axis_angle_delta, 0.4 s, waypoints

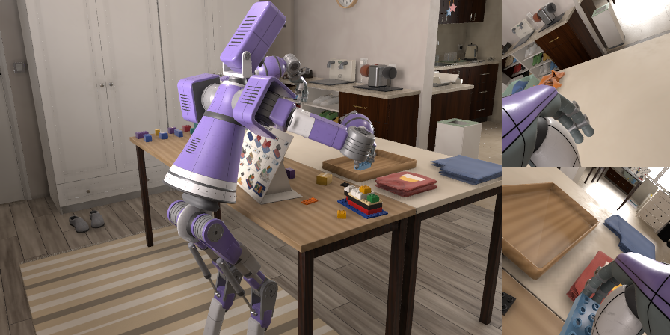R 541 -224 928, 0 0 -100, 100 0 0, 58, tips 15 9 124, 23 83 125, 6 82 125, -10 43 56. L 702 289 1115, 0 0 -100, -91 -41 0, 43, tips 15 -17 124, 24 -75 125, 6 -75 125, -10 -40 66. Base. Camera -954 -1345 1498, 60 74 -30, 77 -63 -3

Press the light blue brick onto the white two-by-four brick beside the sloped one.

right position: 0.0 0.1 0.0; rotation: -0.59 -0.09 0.80 0.4; gripper: 4.3; thumb: 0.1 2.5 -0.4; index: -0.1 -1.1 -0.1; middle: 0.0 -1.4 -0.3; ring: 0.0 -0.1 0.1
left position: 0.1 0.0 -0.1; rotation: -0.73 -0.46 -0.51 0.2; gripper: 4.4; thumb: 0.0 0.1 0.0; index: 0.0 -0.1 0.0; middle: 0.0 -0.1 0.0; ring: 0.0 0.0 -0.1
base: -4.5 4.2 -8.2
